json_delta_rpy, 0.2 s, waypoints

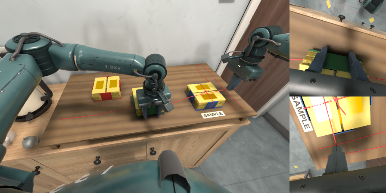R 570 -286 939, 0 1 -100, 95 32 1, 0. L 404 36 894, 1 0 -100, -37 93 -1, 46. Base. Head 10 45. Camera 109 14 1283, 70 12 -71, 17 -99 0

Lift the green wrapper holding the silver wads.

{"right": {"position": {"x": -0.1, "y": -0.1, "z": -0.1}}, "left": {"position": {"x": -21.6, "y": 7.3, "z": 0.0}, "rotation": {"roll": 0.5, "pitch": 0.1, "yaw": -3.0}, "grip": 0.39}, "head": {"pan": -0.1, "tilt": 0.0}}
